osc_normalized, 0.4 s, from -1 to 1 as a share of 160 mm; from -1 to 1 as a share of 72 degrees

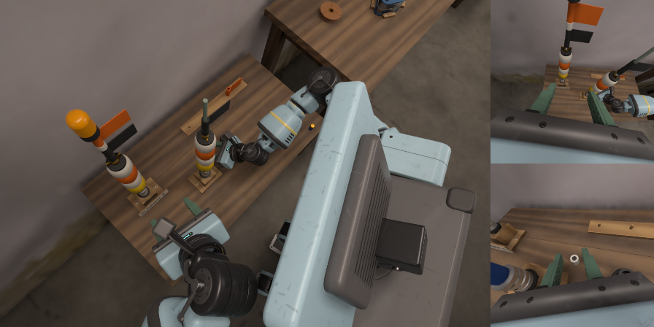R 569 -202 664, 81 12 -57, 14 -99 -1, 36. L 482 100 1127, 63 -31 -71, -44 -90 0, 60. Base. Camera 390 144 1698, 3 -33 -94, -89 -44 13

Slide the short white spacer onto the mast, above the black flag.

[0.009, 0.002, -0.020, 0.000, 0.000, 0.000, 0.35, 0.000, 0.000, 0.000, 0.000, 0.000, 0.000, -0.10, 0.000, 0.000, 0.000]
